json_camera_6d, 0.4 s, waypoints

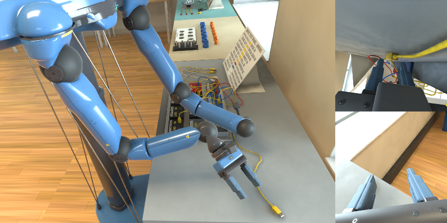R 257 245 747, 56 78 -28, -80 41 -43, 60. L 337 43 1185, 8 -11 99, -99 6 9, 30. Base. Camera 807, -9 -80 -60
{"right": {"position": [0.257, 0.245, 0.747], "rotation": [0.219, -0.468, -0.856, -0.802, 0.413, -0.431], "gripper": 0.060}, "left": {"position": [0.337, 0.043, 1.185], "rotation": [0.069, 0.992, 0.109, -0.994, 0.059, 0.090], "gripper": 0.030}, "base": [0.000, 0.000, 0.000]}

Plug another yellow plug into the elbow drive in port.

{"right": {"position": [0.257, 0.245, 0.746], "rotation": [0.219, -0.469, -0.856, -0.802, 0.413, -0.431], "gripper": 0.060}, "left": {"position": [0.338, 0.048, 1.199], "rotation": [0.069, 0.991, 0.117, -0.996, 0.061, 0.068], "gripper": 0.030}, "base": [0.000, 0.000, 0.000]}
